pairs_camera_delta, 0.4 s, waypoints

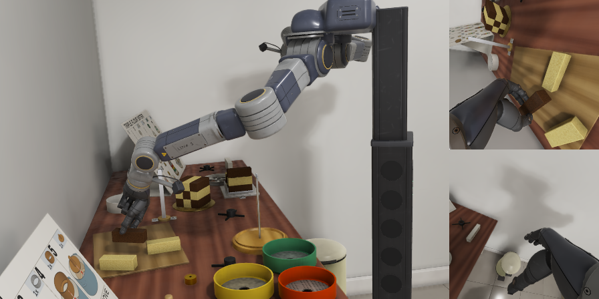R 227 -233 1918, -6 98 19, 7 -19 98, 96, tips 15 -12 123, 21 106 124, 4 106 125, -13 107 122, -28 104 102. L -259 208 1253, -46 89 -1, -9 -6 -99, 25, tips 15 -27 124, 24 -67 125, 7 -67 125, -10 -41 60, -21 -40 54. Base. Camera 515, -7 -98 -20

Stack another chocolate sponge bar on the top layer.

R: position x=+0 y=+0 z=+1 thumb thumb_x=+0 thumb_y=+0 thumb_z=+0 | L: position x=+65 y=-87 z=+103 rotation rx=+0.1 ry=-0.8 rz=-0.4 grip=-15 thumb thumb_x=+1 thumb_y=-4 thumb_z=-1 index index_x=-1 index_y=+1 index_z=+0 middle middle_x=+0 middle_y=+2 middle_z=-1 ring ring_x=+0 ring_y=+0 ring_z=+0 little little_x=+0 little_y=+0 little_z=+0 | base forward=+0 left=+0 turn_left=+0.0
